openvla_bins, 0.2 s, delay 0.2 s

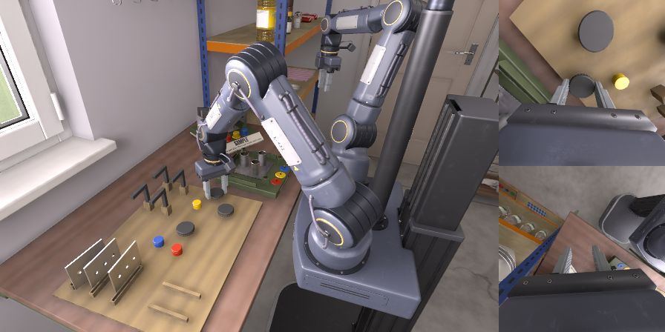R 295 -315 1178, -2 84 54, 29 52 -80, 40. L -107 84 960, -2 84 54, -85 27 -45, 48. Base. Camera 1482, 2 -84 -54

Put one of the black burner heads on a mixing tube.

128 128 128 128 128 128 93 133 113 128 127 130 128 90 128 128 128
